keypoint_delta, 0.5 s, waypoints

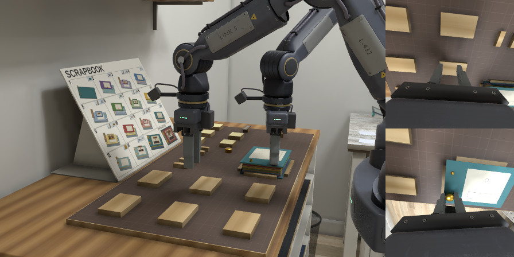R 203 314 1071, 0 100 0, 14 0 99, 20. L 3 295 977, 0 100 0, 33 0 94, 34. Base. Camera 374, 0 22 97, 100 -1 0

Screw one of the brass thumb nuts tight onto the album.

R500500500477500531524499470 L500500500 B500500500
